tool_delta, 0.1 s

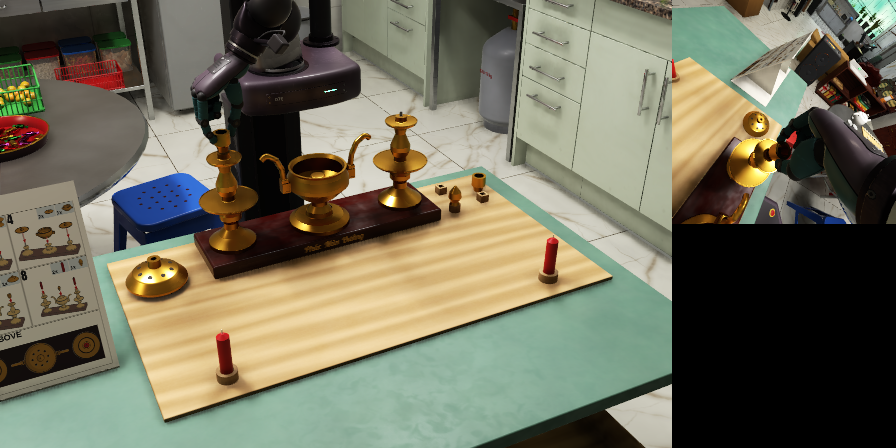R -218 547 1268, 0 100 0, -90 0 -44, 12, tips 9 27 125, 21 63 126, 7 45 69, -10 42 62, -22 41 56. Base. Camera 809, -1 50 86, 100 3 0

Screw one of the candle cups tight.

R500500500500500500488t509516495i497486495m500500501r500500500l500500500 B500500500
